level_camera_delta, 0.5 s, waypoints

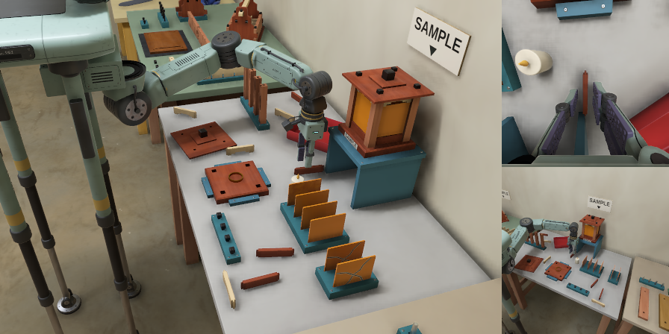R 183 803 1143, -1 100 0, -22 -1 98, 25. Base. Camera 859, 1 59 81, 100 -2 0

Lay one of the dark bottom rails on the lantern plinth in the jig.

R501532501500501499500 B500500500
